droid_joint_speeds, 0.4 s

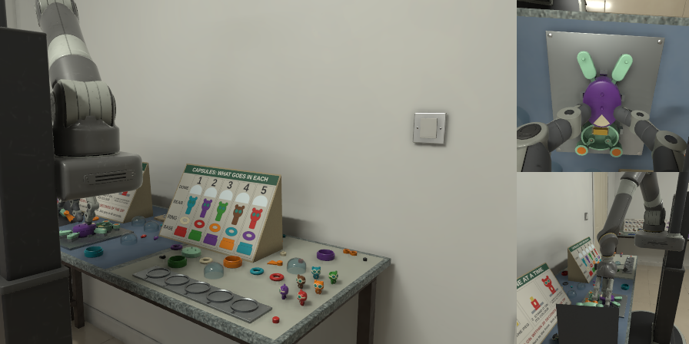R joints -77 44 -12 114 13 28 -52, 249 441 73, 0 0 -100, -9 100 0, 29, tips 0 -28 176, 30 123 159, 0 24 178, -30 123 158. Torso joints 855. Base. Camera -376 -929 441, 73 67 -15, 67 -74 1

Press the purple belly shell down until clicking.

[0.00, 0.00, 0.00, 0.00, 0.00, 0.00, 0.00, 0.87, 0.000, 0.003, -0.001, 0.000, -0.002, 0.004, 0.000, -0.007, -0.003, 0.000, -0.007, 0.007, 0.000, 0.000, 0.000, 0.000]
